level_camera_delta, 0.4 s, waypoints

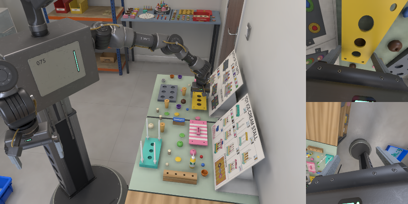R -351 583 469, 0 100 0, -94 0 -33, 110. L 292 982 1297, 5 96 29, -99 0 15, 91. Base. Camera 1019, -1 62 78, 100 2 0

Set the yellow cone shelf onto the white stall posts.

R499500500 L476427359500500500490 B500500500
